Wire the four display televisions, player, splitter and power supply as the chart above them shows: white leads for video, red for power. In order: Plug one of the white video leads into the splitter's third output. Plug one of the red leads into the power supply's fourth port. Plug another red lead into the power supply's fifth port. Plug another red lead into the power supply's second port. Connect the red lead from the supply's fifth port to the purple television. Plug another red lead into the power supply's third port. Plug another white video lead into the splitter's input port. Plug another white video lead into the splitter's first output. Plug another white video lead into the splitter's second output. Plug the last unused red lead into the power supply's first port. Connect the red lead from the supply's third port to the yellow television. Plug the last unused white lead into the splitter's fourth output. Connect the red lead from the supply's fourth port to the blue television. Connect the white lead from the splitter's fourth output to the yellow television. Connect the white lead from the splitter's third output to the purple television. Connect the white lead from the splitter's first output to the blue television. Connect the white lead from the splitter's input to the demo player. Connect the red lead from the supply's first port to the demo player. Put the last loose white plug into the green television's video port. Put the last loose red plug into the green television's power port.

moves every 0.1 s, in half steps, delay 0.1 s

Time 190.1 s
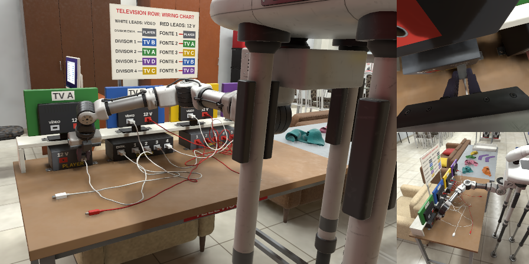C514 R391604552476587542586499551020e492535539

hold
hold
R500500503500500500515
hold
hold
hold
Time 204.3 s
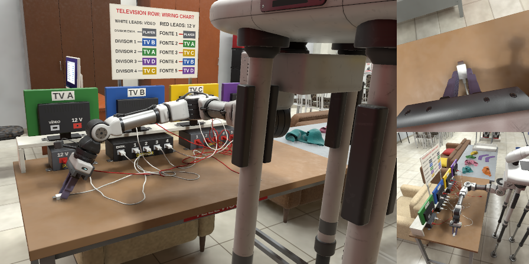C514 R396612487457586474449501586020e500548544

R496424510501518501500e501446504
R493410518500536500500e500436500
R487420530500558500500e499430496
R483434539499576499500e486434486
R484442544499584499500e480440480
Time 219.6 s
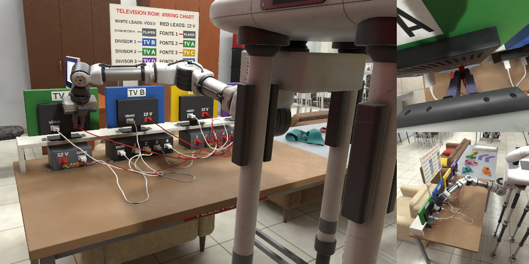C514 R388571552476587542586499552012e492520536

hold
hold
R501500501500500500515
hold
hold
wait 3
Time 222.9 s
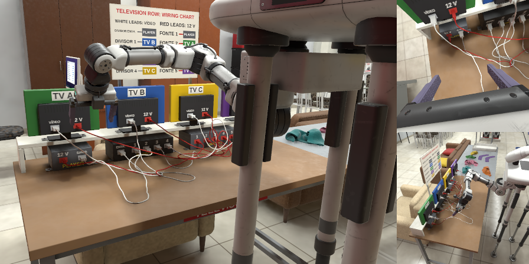C514 R417556505474586543586500552110e502506537

done
